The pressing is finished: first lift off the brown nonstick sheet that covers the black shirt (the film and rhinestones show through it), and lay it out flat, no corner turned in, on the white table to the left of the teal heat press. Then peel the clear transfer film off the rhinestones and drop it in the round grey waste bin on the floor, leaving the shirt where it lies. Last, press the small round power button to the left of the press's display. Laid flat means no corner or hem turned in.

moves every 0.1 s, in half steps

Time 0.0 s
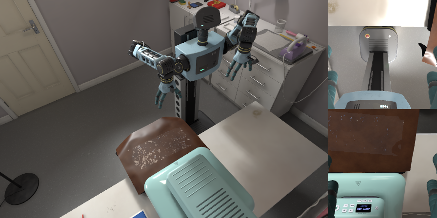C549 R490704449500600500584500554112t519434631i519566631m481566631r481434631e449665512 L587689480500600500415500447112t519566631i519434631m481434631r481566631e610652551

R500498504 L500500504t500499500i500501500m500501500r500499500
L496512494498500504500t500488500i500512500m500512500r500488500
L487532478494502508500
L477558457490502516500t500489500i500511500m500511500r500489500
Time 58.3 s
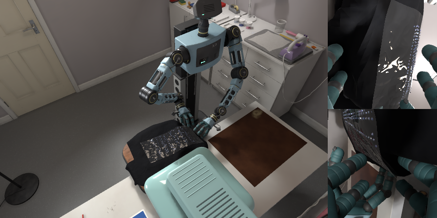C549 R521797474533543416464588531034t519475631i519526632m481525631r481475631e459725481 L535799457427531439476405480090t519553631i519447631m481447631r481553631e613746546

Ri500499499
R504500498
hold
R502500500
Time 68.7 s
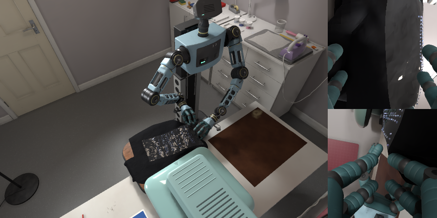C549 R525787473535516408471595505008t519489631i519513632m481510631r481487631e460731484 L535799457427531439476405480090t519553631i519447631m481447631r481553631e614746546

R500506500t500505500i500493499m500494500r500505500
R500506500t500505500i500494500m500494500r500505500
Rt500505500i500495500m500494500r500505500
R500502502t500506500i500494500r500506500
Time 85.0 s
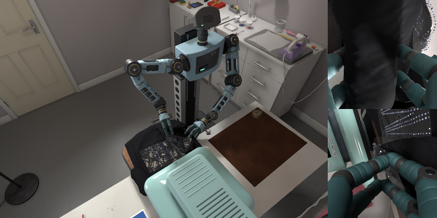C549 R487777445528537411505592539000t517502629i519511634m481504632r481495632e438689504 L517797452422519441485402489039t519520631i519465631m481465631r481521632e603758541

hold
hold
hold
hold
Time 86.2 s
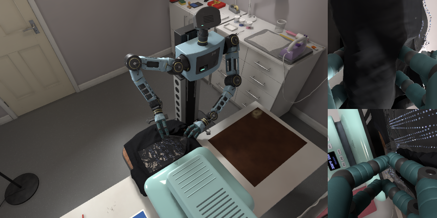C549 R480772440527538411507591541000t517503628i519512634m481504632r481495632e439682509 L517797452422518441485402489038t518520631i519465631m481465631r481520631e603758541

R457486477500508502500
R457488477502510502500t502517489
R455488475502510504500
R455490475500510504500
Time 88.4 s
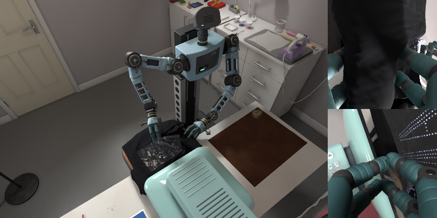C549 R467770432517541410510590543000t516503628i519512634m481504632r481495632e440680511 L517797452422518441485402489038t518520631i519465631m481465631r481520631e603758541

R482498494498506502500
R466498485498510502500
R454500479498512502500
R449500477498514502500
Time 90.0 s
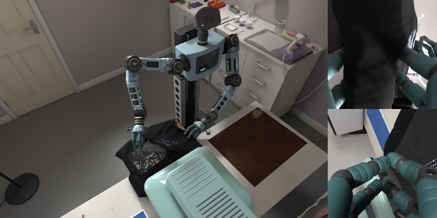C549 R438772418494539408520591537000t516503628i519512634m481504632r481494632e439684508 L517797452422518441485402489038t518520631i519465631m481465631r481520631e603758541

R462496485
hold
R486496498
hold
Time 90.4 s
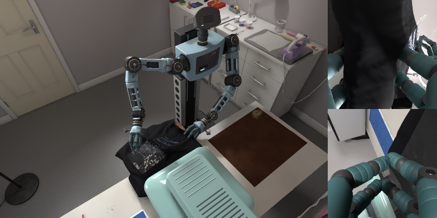C549 R435771416491539408522591536000t516503628i519512634m481504632r481494632e438685507 L517797452422518441485402489038t518520631i519465631m481465631r481520631e603758541

hold
hold
hold
hold
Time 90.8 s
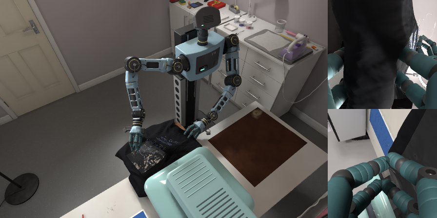C549 R435772416491539408521591536000t516503628i519512634m481504632r481494632e438685507 L517797452422518441485402489038t518520631i519465631m481465631r481520631e603758541

hold
hold
hold
hold
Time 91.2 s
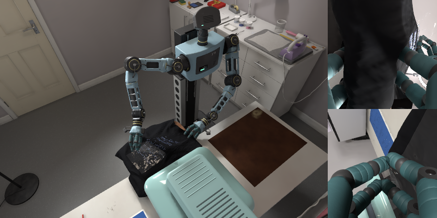C549 R435771416491539408521591536000t516503628i519512634m481504632r481494632e438685507 L517797452422518441485402489038t518520631i519465631m481465631r481520631e603758541

hold
hold
hold
hold
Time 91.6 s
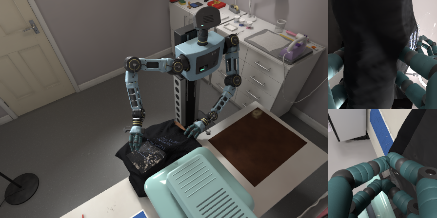C549 R435771416491539408521591536000t516503628i519512634m481504632r481494632e438685507 L517797452422518441485402489038t518520631i519465631m481465631r481520631e603758541

hold
hold
hold
hold
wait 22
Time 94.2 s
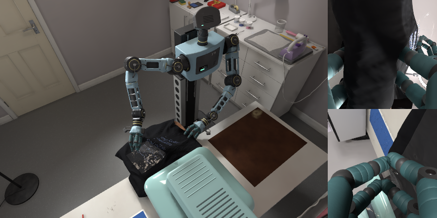C549 R435772416491539408521591536000t516503628i519512634m481504632r481494632e438685507 L517797452422518441485402489038t518520631i519465631m481465631r481520631e603758541

hold
hold
hold
hold
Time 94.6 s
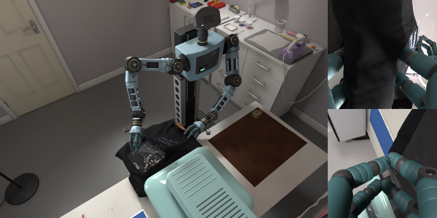C549 R435772416491539408521591536000t516503628i519512634m481504632r481494632e438685507 L517797452422518441485402489038t518520631i519465631m481465631r481520631e603758541

hold
hold
hold
hold
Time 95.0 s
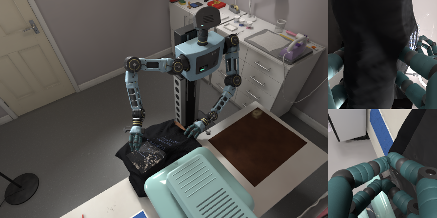C549 R435772416491539408521591536000t516503628i519512634m481504632r481494632e438685507 L517797452422518441485402489038t518520631i519465631m481465631r481520631e603758541

hold
hold
hold
hold
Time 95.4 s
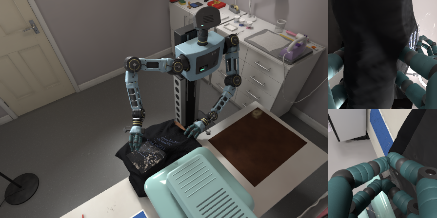C549 R435772416491539408521591536000t516503628i519512634m481504632r481494632e438685507 L517797452422518441485402489038t518520631i519465631m481465631r481520631e603758541

hold
hold
hold
hold
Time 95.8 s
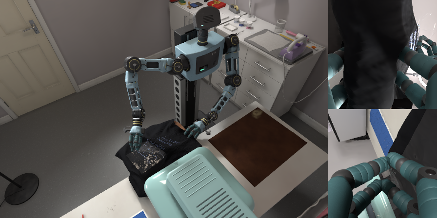C549 R435771416491539408521591536000t516503628i519512634m481504632r481494632e438685507 L517797452422518441485402489038t518520631i519465631m481465631r481520631e603758541

hold
hold
hold
hold
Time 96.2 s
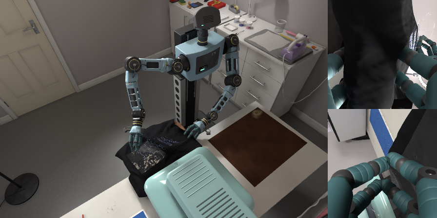C549 R435772416491539408521591536000t516503628i519512634m481504632r481494632e438685507 L517797452422518441485402489038t518520631i519465631m481465631r481520631e603758541

hold
hold
hold
hold
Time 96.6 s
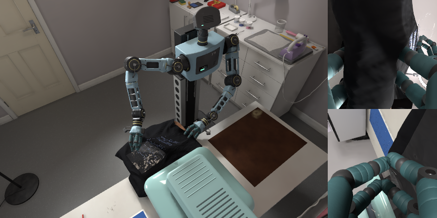C549 R435772416491539408521591536000t516503628i519512634m481504632r481495632e438685507 L517797452422518441485402489038t518520631i519465631m481465631r481520631e603758541

hold
hold
hold
hold
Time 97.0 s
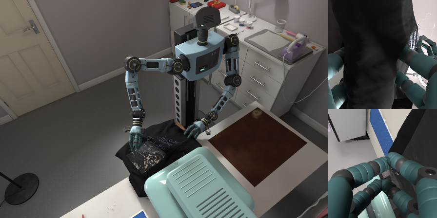C549 R435772416491539408521591536000t516503628i519512634m481504632r481495632e438685507 L517797452422518441485402489038t518520631i519465631m481465631r481520631e603758541

hold
hold
hold
hold
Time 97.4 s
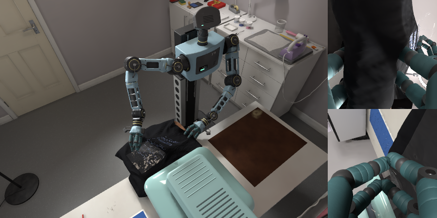C549 R435771416491539408521591536000t516503628i519512634m481504632r481494632e438685507 L517797452422518441485402489038t518520631i519465631m481465631r481520631e603758541

hold
hold
hold
hold
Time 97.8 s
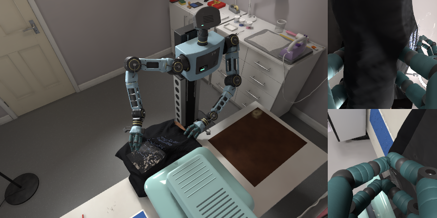C549 R435772416491539408521591536000t516503628i519512634m481504632r481495632e438685507 L517797452422518441485402489038t518520631i519465631m481465631r481520631e603758541

hold
hold
hold
hold
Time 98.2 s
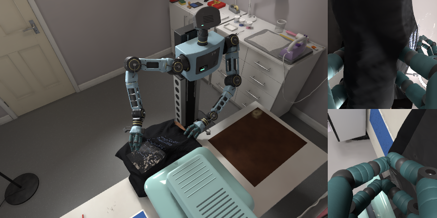C549 R435772416491539408521591536000t516503628i519512634m481504632r481495632e438685507 L517797452422518441485402489038t518520631i519465631m481465631r481520631e603758541

hold
hold
hold
hold
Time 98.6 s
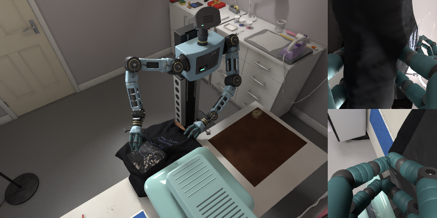C549 R435772416491539408521591536000t516503628i519512634m481504632r481495632e438685507 L517797452422518441485402489038t518520631i519465631m481465631r481520631e603758541

hold
R480498492498506502500
R464500481498510502500
R453502475498514502500
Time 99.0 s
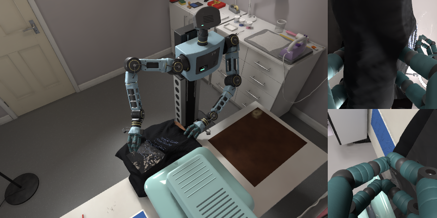C549 R432772414488538409522591535000t516503628i519512634m481504632r481494632e438685506 L517797452422518441485402489038t518520631i519465631m481465631r481520631e603758541

R449502473496514502500
R447500473496514504500
R445500471496516504500
R443500471496516504500
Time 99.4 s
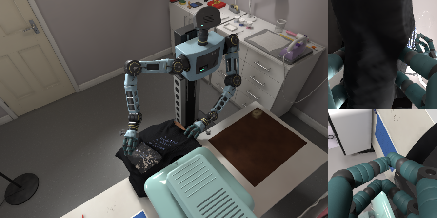C549 R424772410480537409524592532000t516503628i519512634m481504632r481494632e438688504 L517797452422518441485402489038t518520631i519465631m481465631r481520631e603758541

R445500471496516502500
R445500473496516504500
R445498473496516504500
R447500473496516504500
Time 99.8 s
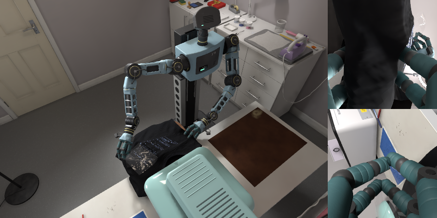C549 R415773405473536411526592529000t516504628i519512634m481504632r481494632e438692501 L517797452422518441485402489038t518520631i519465631m481465631r481520631e603758541

R447498473494516502500
R443498471494516504500
R445500471494516504500
R449500473496516504500
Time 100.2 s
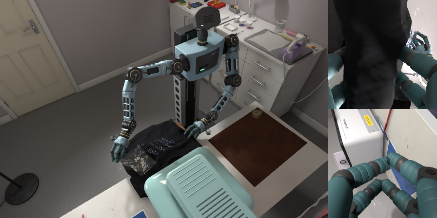C549 R406773400465533412527593524000t516504628i519512634m481504632r481495632e439696497 L517797452422518441485402489038t518520631i519465631m481465631r481520631e603758541

R451500473496518502500
R449500473496518502500
R451500475496516502500
R464498483496512504500
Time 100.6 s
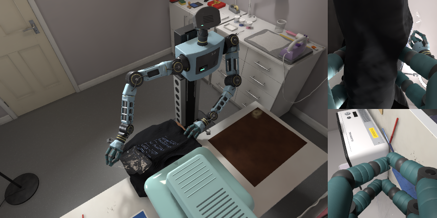C549 R399774396458531415529594520000t516504628i519512634m481504632r481495632e440701493 L517797452422518441485402489038t518520631i519465631m481465631r481520631e603758541

hold
hold
hold
hold
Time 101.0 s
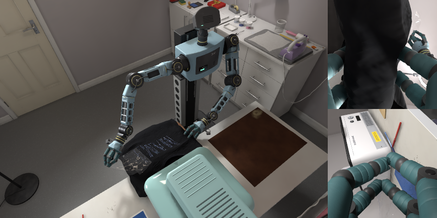C549 R397774395455530416528594518000t516504628i519512634m481504632r481495632e440703492 L517797452422518441485402489038t518520631i519465631m481465631r481520631e603759542

R500498502500500500500
hold
hold
hold
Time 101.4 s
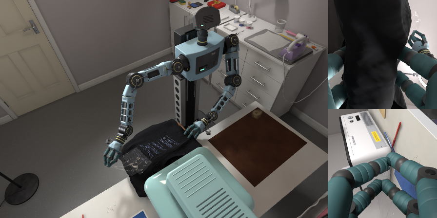C549 R397774394455530416528594519000t516504628i519512634m481504632r481495632e440703492 L517797452422518441485402489038t518520631i519465631m481465631r481520631e603759542

hold
hold
hold
hold
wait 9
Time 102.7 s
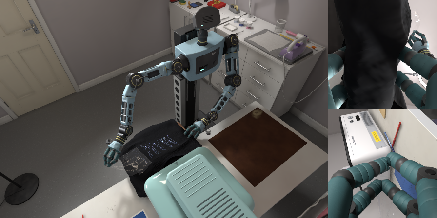C549 R397774394455530416528594519000t516504628i519512634m481504632r481495632e440703492 L517797452422518441485402489038t518519631i519465631m481465631r481520631e603759542

hold
hold
hold
hold
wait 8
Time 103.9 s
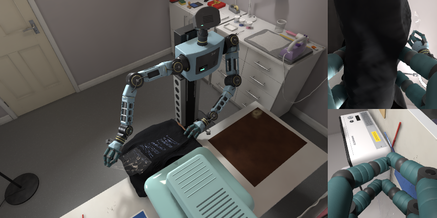C549 R397774394455530416528594519000t516504628i519512634m481504632r481495632e440703492 L517797452422518441485402489038t518519631i519465631m481465631r481520631e603759542

hold
hold
hold
hold
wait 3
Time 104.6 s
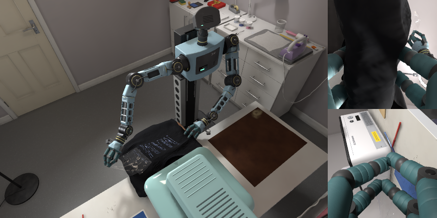C549 R397774394455530416528594519000t516504628i519512634m481504632r481495632e440703492 L517797452422518441485402489038t518519631i519465631m481465631r481520631e603759542

hold
hold
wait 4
Lt500476489
hold
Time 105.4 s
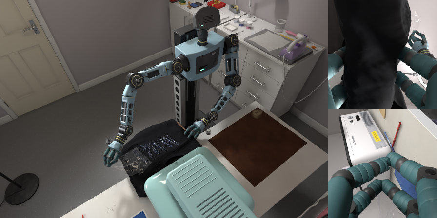C549 R397774394455530416528594519000t516504628i519512634m481504632r481495632e440703492 L517797452422518441485402489038t518519631i519465631m481465631r481520631e603759542

hold
hold
hold
hold
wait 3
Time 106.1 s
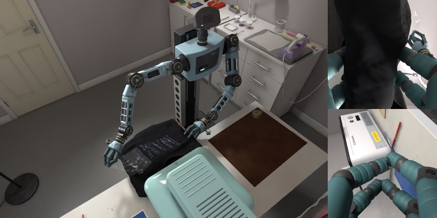C549 R397774394455530416528594519000t516504628i519512634m481504632r481495632e440703492 L517797452422518441485402489038t518519631i519465631m481465631r481520631e603759542

hold
hold
hold
hold
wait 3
